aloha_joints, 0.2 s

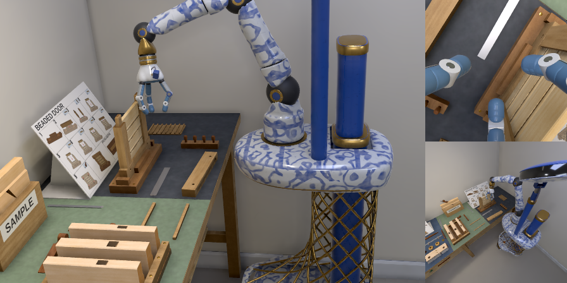R joints 21 20 32 95 7 70 5, 486 101 241, -9 28 -96, 100 3 -8, 54, tips 0 -36 147, 31 18 147, -29 17 147. Torso joints 562. Base. Camera -49 1715 908, 19 -88 -43, -98 -17 -8
[0.371, 0.346, 0.553, 1.662, 0.127, 1.226, 0.090, 0.38, 0.000, -0.036, 0.147, 0.031, 0.018, 0.147, -0.029, 0.017, 0.147, 0.562, 0.000, 0.000, 0.000]

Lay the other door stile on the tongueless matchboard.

[0.406, 0.286, 0.509, 1.827, 0.267, 1.133, 0.282, 0.38, 0.000, -0.036, 0.147, 0.031, 0.018, 0.147, -0.028, 0.016, 0.146, 0.562, 0.000, 0.000, 0.000]
